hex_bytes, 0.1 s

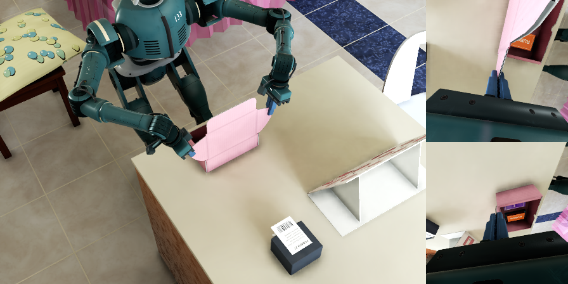R -139 1373 1055, 36 91 22, -53 0 85, 2. L 136 1366 1224, -18 98 -11, -53 0 85, 2. Base. Camera 1536, -4 78 62, 100 5 0

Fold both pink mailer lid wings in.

7FC80580180A80181DFFF8038077FF8058007E4FFF800800800
